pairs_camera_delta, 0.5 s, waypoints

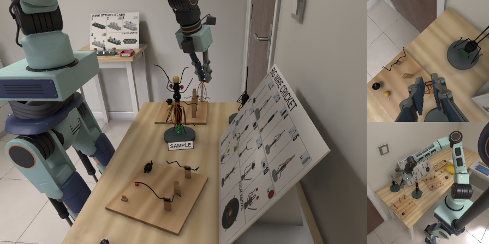R 74 -164 906, 27 65 71, 80 26 -54, 16. Base. Camera 489, -5 -87 -49

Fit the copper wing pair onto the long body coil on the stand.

position x=+38 y=-32 z=-32 rotation rx=+1.5 ry=+29.8 rz=+16.6 grip=-16 | base forward=+0 left=+0 turn_left=+0.0
